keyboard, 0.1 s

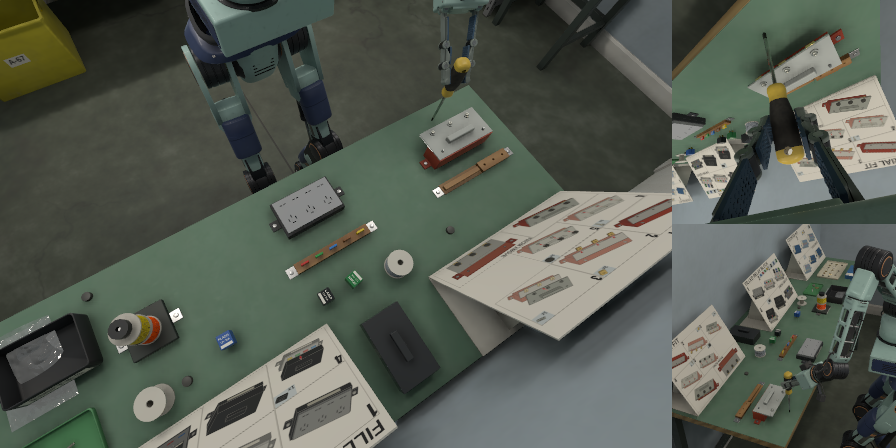R 292 538 549, 10 66 -74, 99 -1 13, 31. Base. Camera 701, 4 94 33, 100 -5 0

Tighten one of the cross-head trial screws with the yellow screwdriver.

> i4 x9
